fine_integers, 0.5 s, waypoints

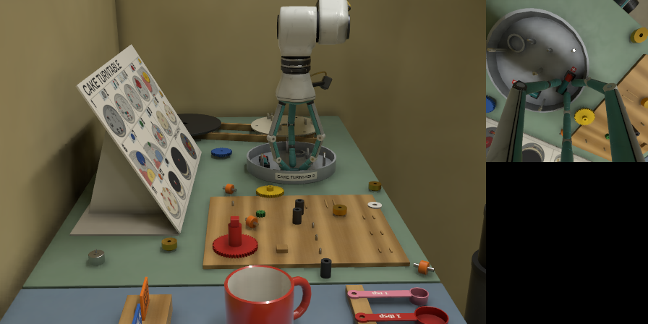R 493 59 30, -1 0 -100, -18 98 0, 25, tips 0 -21 200, 15 9 199, -16 9 199. Base. Camera 442 1190 459, 13 -93 -35, -99 -14 -1
49310,5898,2993,2821,-31238,2,2470,0,-2051,19982,1492,924,19916,-1568,921,19899,0,0,0

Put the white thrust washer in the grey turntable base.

49286,5964,4930,2830,-31239,-14,2772,0,-1951,19982,1776,1065,19953,-1743,979,19962,15,56,2
